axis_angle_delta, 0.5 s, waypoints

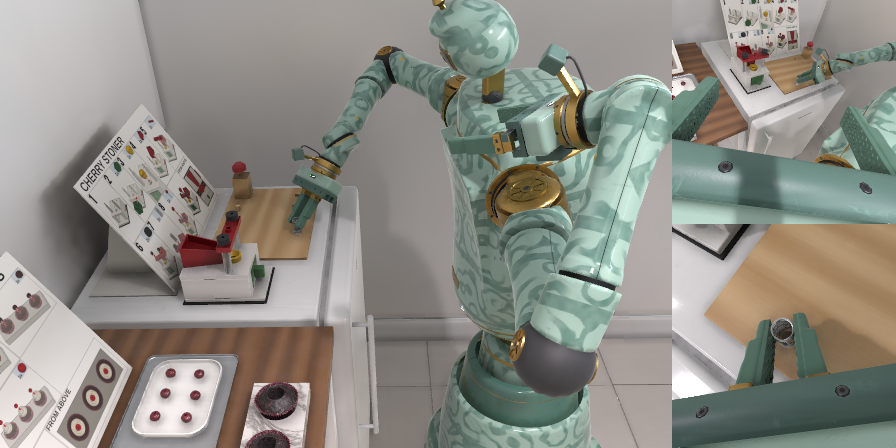R 483 -203 41, 56 44 -71, 61 -79 -1, 18. L 188 284 455, 66 -68 -33, -72 -70 1, 110. Base. Camera 404 1105 831, -1 -85 -53, -100 5 -7

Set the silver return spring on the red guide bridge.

right position: 0.5 1.2 3.9; gripper: 0.0
left position: 0.0 0.0 0.0
base: 0.0 0.0 0.0
